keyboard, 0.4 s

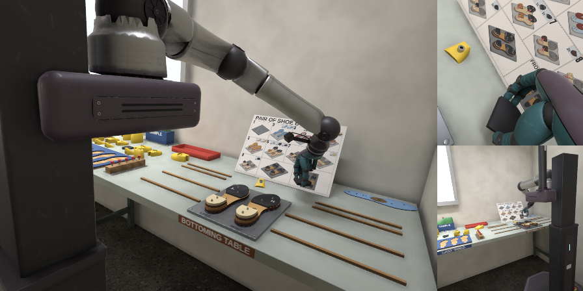R 323 300 844, 1 100 2, 5 -2 100, 49, tips 15 11 124, 23 75 125, 6 74 125, -10 41 61, -21 40 55. Base. Camera 378, 2 23 97, 100 -7 0

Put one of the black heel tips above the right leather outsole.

> a54 r1 s50 e31 x15
